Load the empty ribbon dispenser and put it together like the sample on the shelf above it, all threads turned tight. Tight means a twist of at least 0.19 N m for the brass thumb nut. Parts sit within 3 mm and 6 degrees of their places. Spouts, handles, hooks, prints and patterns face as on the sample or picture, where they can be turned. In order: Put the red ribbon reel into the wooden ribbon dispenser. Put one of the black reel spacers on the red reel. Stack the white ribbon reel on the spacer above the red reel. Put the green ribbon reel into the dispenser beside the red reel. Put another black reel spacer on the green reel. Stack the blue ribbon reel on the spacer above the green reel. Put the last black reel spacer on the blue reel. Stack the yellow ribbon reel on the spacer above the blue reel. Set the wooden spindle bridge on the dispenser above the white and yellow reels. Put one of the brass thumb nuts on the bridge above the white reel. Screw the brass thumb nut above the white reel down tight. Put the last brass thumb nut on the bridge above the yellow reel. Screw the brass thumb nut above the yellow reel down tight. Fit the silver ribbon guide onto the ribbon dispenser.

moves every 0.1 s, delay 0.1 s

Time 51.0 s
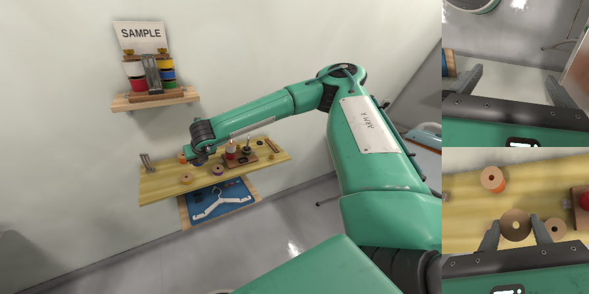C538 R478606366478586545591501542051e576530351 L371586263500600500407500463110e347564180 E479538

R553484511500501500500
R553484514500502500500
R552484517e551504475
R552485520500502499500
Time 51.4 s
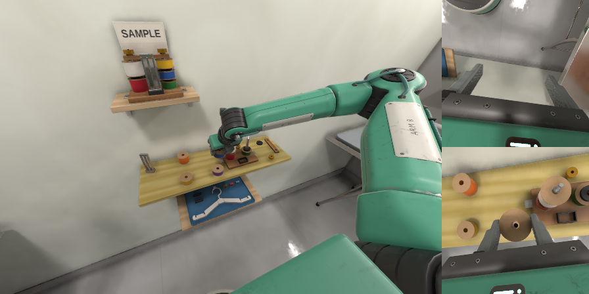C538 R501599372479586546591501541051e601531342 L371587263500600500407500463110e346564180 E479538

R550485521500502500500
R548486525500502500500
R547487529e530512478
R540490533500501500500e520508484
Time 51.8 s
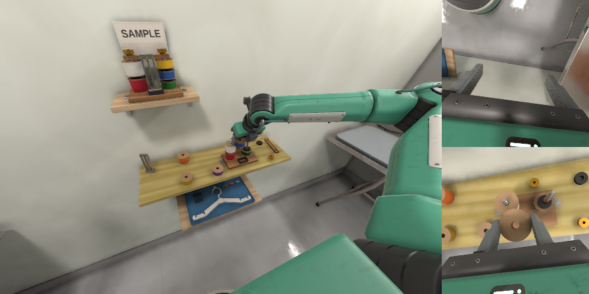C538 R524593384480587546592500539051e623537329 L371586263500600500407500463110e346564180 E479538

R532493536500502500500e510506492
R519497533
R507500526
R500500514
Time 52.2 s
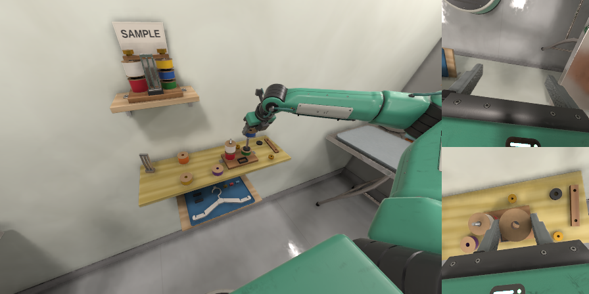C538 R533591398481587546593501537051e625538327 L371587263500600500407500463110e346564180 E479538

hold
hold
hold
hold
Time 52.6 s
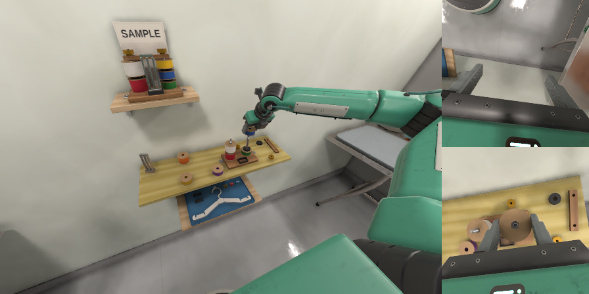C538 R533591399481587546593500537051e625538328 L371587263500600500407500463110e346564180 E479538

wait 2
R499500499
hold
R500499499
hold
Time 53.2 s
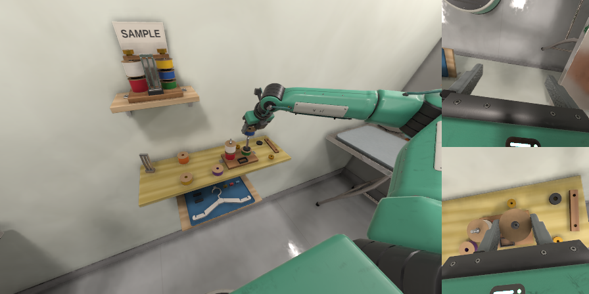C538 R533591399481587546593500537051e625538328 L371587263500600500407500463110e346564180 E479538

hold
R501506498
R500513498
R500518498
R500520499
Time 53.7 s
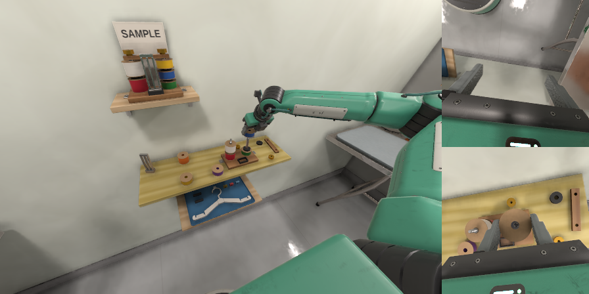C538 R532595399481587546593500537051e625540328 L371587263500600500407500463110e346564180 E479538

R501525499e497504504
R500529499
R501528499
R501524499
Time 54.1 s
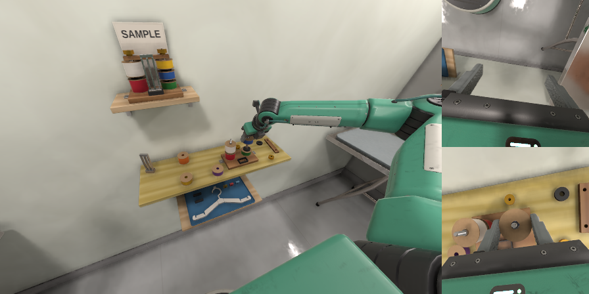C538 R532605399481587546593500537051e624542330 L371587263500600500407500463110e346564180 E479538

R501517499
R501512499
R501506499
hold
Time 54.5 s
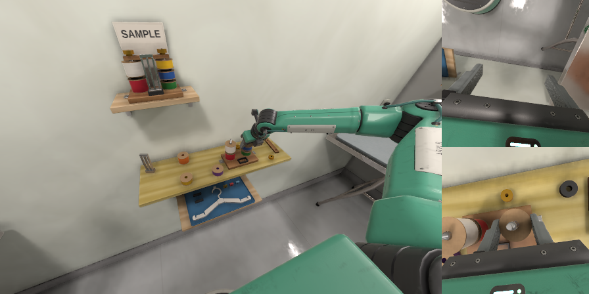C538 R532614399481586546593501537052e624545331 L371587263500600500407500463110e346564180 E479538

hold
R501501499500500500511
hold
hold
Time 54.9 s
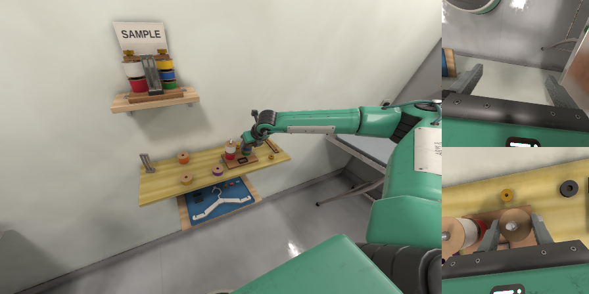C538 R532614399481586547593500537062e624545331 L371587263500600500407500463110e346564180 E479538

hold
R501497498
R503490492
R508483485
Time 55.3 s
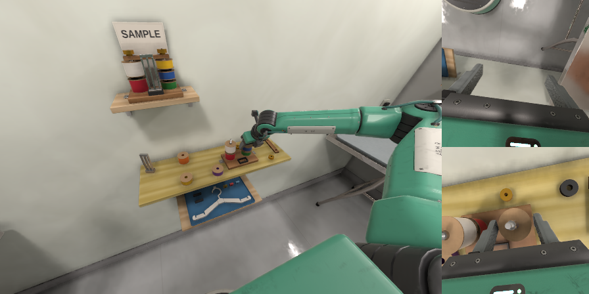C538 R533614398481586547593500537062e624545330 L371587263500600500407500463110e346564180 E479538

R517478478500501500500
R527478477500502500500e525504474
R533485494500502500500e522505476
R535493516500502500500
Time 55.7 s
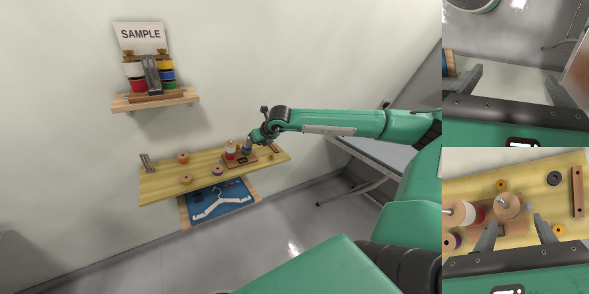C538 R543605391482586547594500535062e634546320 L371587264500600500407500463110e346564180 E479538

R530503533499502500500
R523511541499502500500
R517515543500502500500
R513517542501502500500
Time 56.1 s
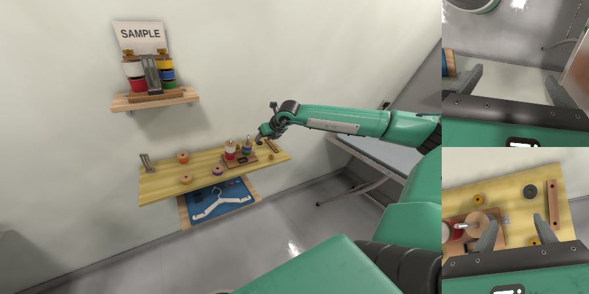C538 R553608405483587547594501533062e635548320 L371586264500600500407500463110e346564180 E479538

R509518539501502500500e481495520
R504519535501502500500
R500516527
R499513517
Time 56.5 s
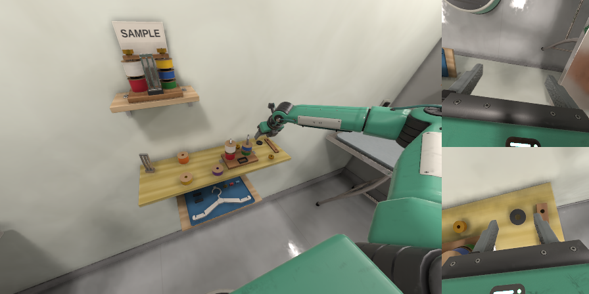C538 R556617422484587547595501530062e626547329 L371586263500600500407500463110e346564180 E479538

R499507508
hold
hold
hold
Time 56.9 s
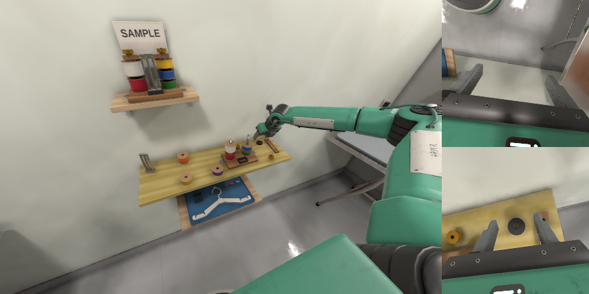C538 R555619425484586548595501530062e624547330 L371586263500600500407500463110e346564180 E479538

hold
hold
R500507498500501500484
R499514497
R499517497e499512503
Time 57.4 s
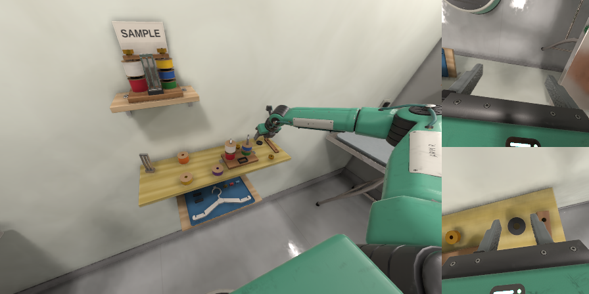C538 R555622424485586548596501529046e624548331 L371586263500600500407500463110e346564180 E479538

R500514498e499512503
R501508499
hold
hold
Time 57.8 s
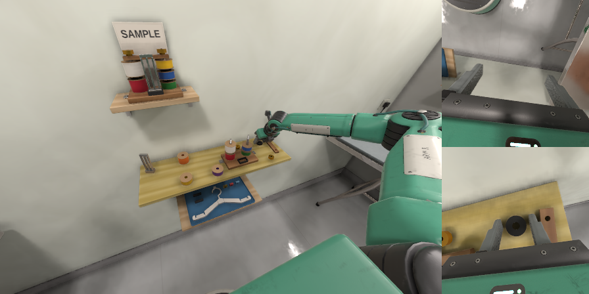C538 R555626424485586548596501530046e624551331 L371587263500600500407500463110e346564180 E479538

hold
hold
R501499499500500500486
hold
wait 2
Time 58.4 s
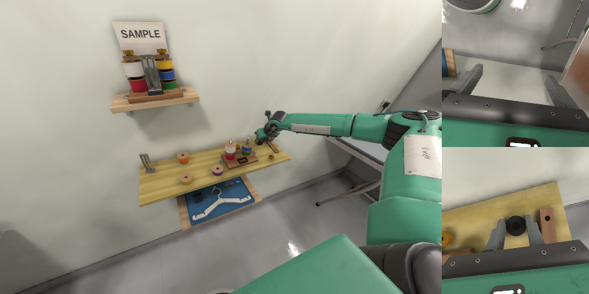C538 R555626424485586548596501530034e624551331 L371587263500600500407500463110e346564180 E479538

R499493498
R498482496
R494470492500499500500
R488463486
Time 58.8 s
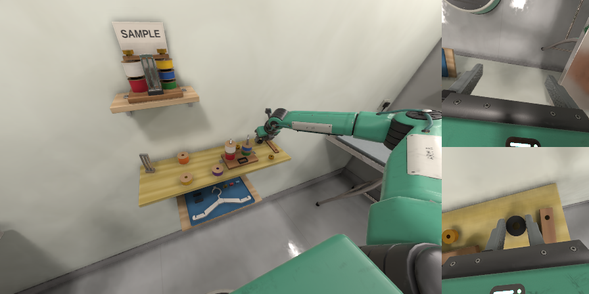C538 R554620422484587548595501530034e625550330 L371587263500600500407500463110e346564180 E479538

R482459480500498500500
R480459477500497499500
R478462475500497500500e499486498
R476464473500498500500
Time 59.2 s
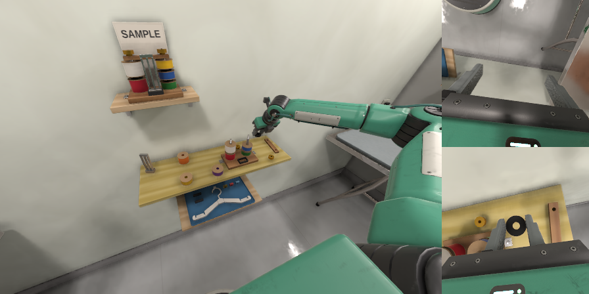C538 R547604415484586547594500533034e627547328 L371587263500600500407500463110e346564180 E479538

R476467472500498500500
R476472473499498500500
R479482476499498500500
R484495481500498500500
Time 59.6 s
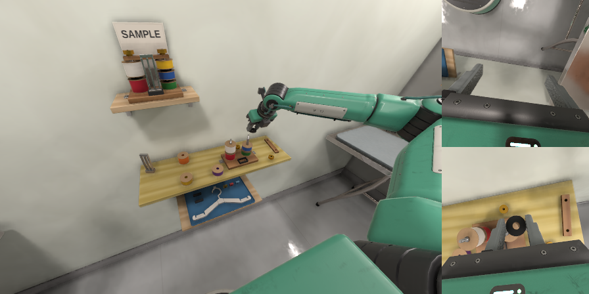C538 R535591402482587547593500536034e625541328 L371587263500600500407500463110e346564180 E479538

R490503488
hold
hold
hold
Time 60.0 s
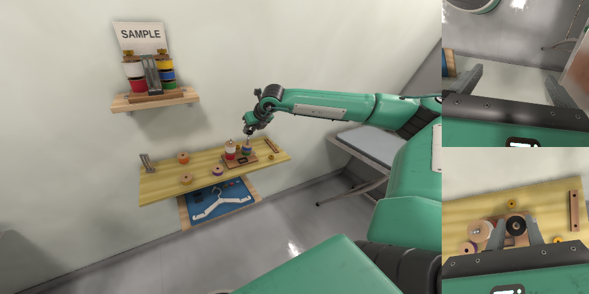C538 R532592399481587547593500537034e625541329 L371587263500600500407500463110e346564180 E479538

hold
hold
R500506499
R499514499e498501502
R500519499e498501502
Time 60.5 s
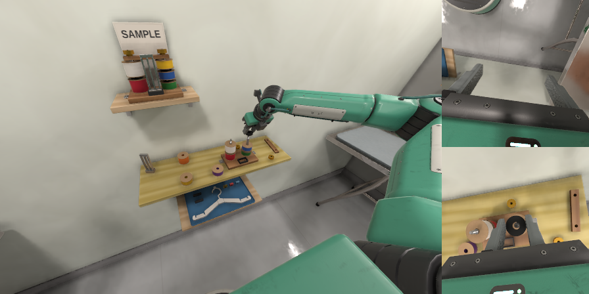C538 R532594399481587546593500537034e625541329 L371587263500600500407500463110e346564180 E479538

R500521499
R500523498
R501525498
R501520499
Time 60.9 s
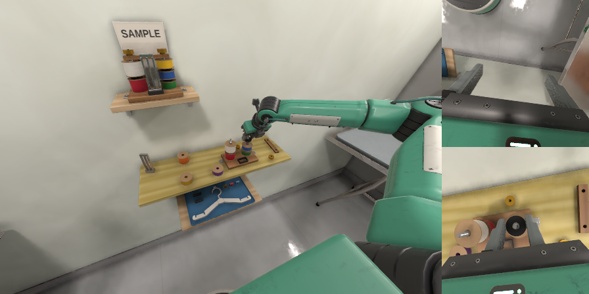C538 R532603399481587547593500537034e624543330 L371586263500600500407500463110e346564180 E479538

R501514499
R500506499
R500501499
hold
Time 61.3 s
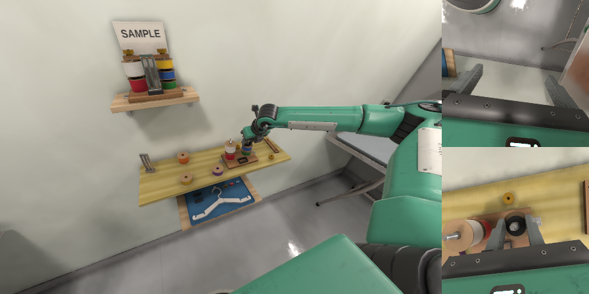C538 R532609399481586547593500537034e624545330 L371587263500600500407500463110e346564180 E479538

hold
R501500500500500500529
hold
hold
hold
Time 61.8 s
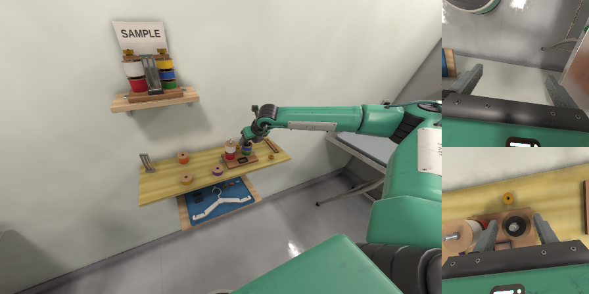C538 R532609399481587546593500537063e624545330 L371587263500600500407500463110e346564180 E479538

R501494493
R504485484
R501480472
R493481459e507494492
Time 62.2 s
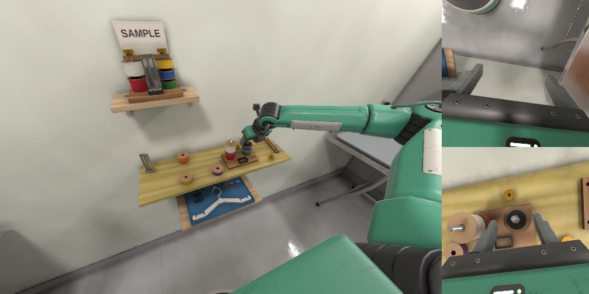C538 R533604393481586547593500537063e627545327 L371586263500600500407500463110e346564180 E479538

R480487454e497490501
R468493457e483487513
R459500464e470485523
R454504469e462484528
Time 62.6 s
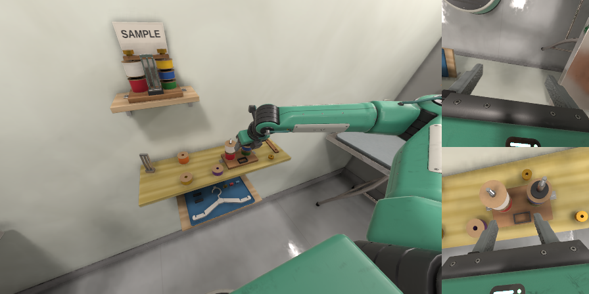C538 R520601375481586547593500537063e621540332 L371586264500600500407500463110e346564180 E479538

R453507474e454486530
R451508476500499500500e448488530
R450510479e444490528
R449512481
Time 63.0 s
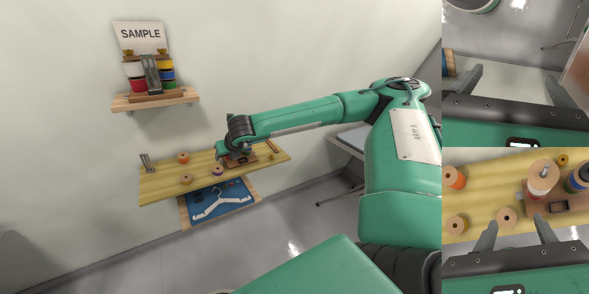C538 R499605365481586547593500537063e600534344 L371586263500600500407500463110e346564180 E479538

R449512483
R449514485e440503520
R451516487e440504515
R453516488e444507511
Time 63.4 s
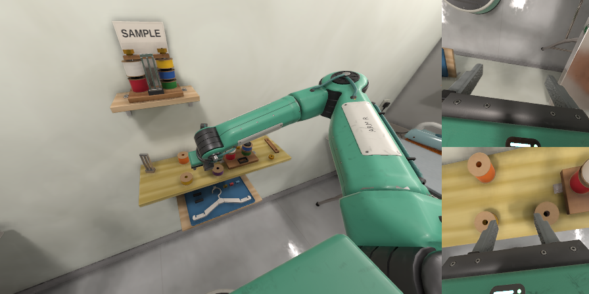C538 R476611358481586546593500537063e574534353 L371587263500600500407500463110e347564180 E479538

R461515490500499500500e453509507
R473514493
R485509497
R495504498
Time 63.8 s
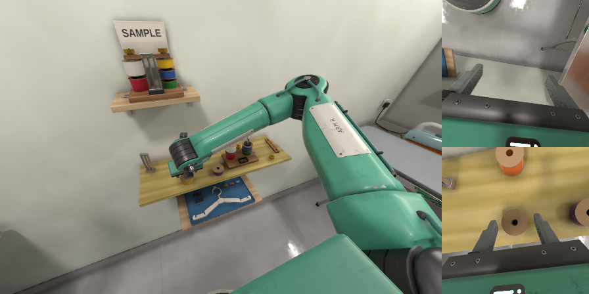C538 R463617355481587546592500538063e558538355 L371586263500600500407500463110e347564180 E479538

hold
hold
hold
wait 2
R503499501
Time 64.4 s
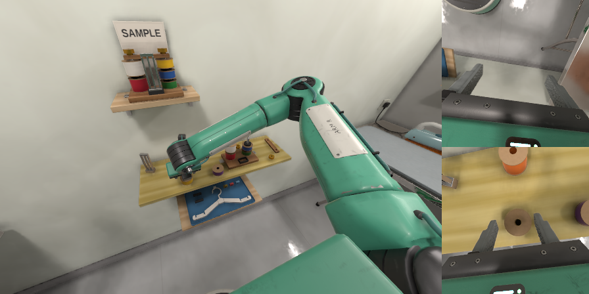C538 R463617355481587546592500538063e558538355 L371586263500600500407500463110e347564180 E479538

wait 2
R501499499
hold
R501500499
R501508501
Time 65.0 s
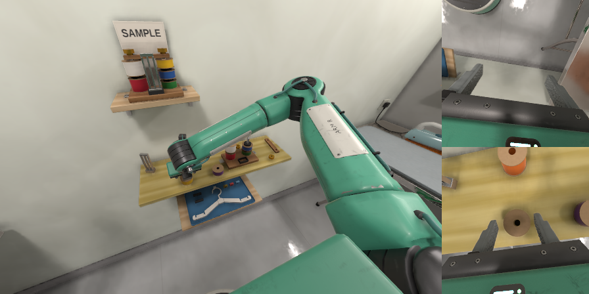C538 R463617355481587546592500538063e558538355 L371586263500600500407500463110e347564180 E479538

R501516502
R501518501
R501515500
R501508499
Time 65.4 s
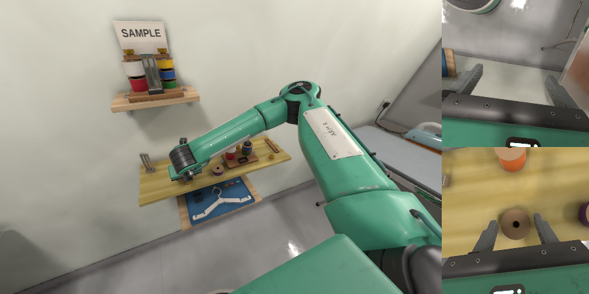C538 R463624356481587546592500538063e557543356 L371586263500600500407500463110e347564180 E479538

hold
R501499499
hold
R501499500500500500487
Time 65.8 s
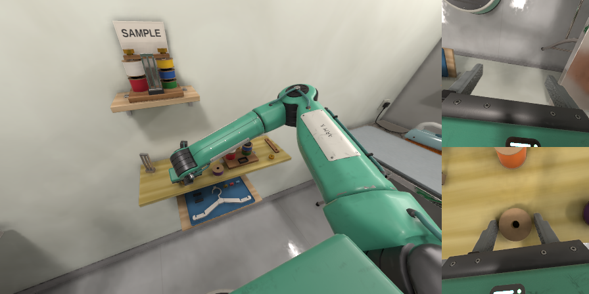C538 R463625356481587546592500538063e557543356 L371586263500600500407500463110e347564180 E479538

hold
hold
R501499499
R502497499e498495499
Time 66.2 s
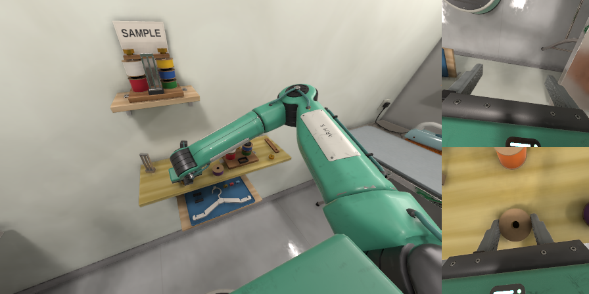C538 R463625356481587546592500538052e557543356 L371586263500600500407500463110e347564180 E479538

R507487501
R515476503
R529471508
R541471512
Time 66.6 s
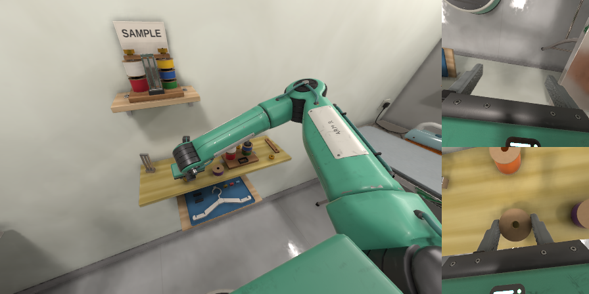C538 R469617358481587546592500538052e566538355 L371587263500600500407500463110e347564180 E479538

R548473515e554486488
R549475516e556489485
R549477517500501500500e557494482
R549479517e555497479
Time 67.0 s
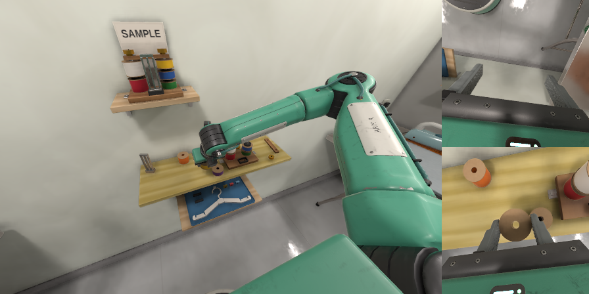C538 R489607365481586546593500538052e590534348 L371587263500600500407500463110e346564180 E479538

R549480519e553501477
R550480521e552506475
R549481522e548506473
R547482524e544509473
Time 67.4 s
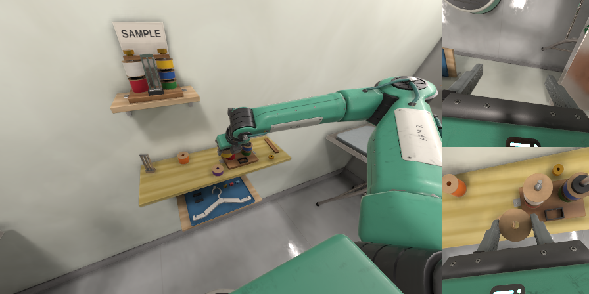C538 R510598374481587546593500538052e613535337 L371587263500600500407500463110e346564180 E479538

R546483527e537511475
R544485530500501500500e532511477
R538488535e520508484
R530491538e510506492
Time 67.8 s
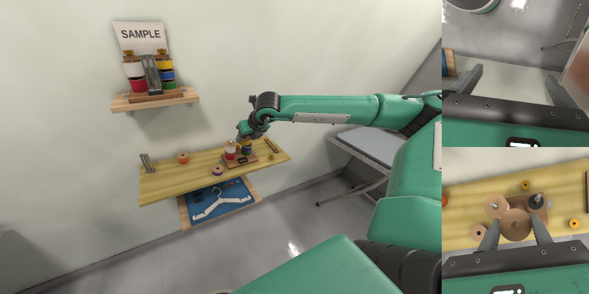C538 R527593386481587546593501537052e624539329 L371587263500600500407500463110e346564180 E479538

R516496533e500502501
R505500525e494499506
R500500514
hold
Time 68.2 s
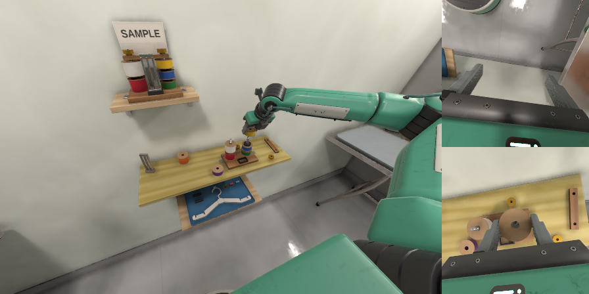C538 R533591399481587546593500537052e626540328 L371587263500600500407500463110e346564180 E479538

hold
hold
hold
hold
R499500499
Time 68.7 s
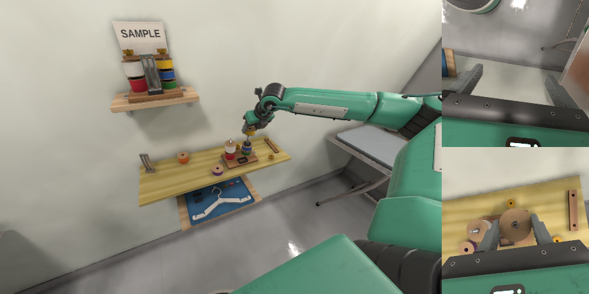C538 R533591399482587546593500537052e625540328 L371586263500600500407500463110e346564180 E479538

hold
hold
hold
R500506498
R499512497
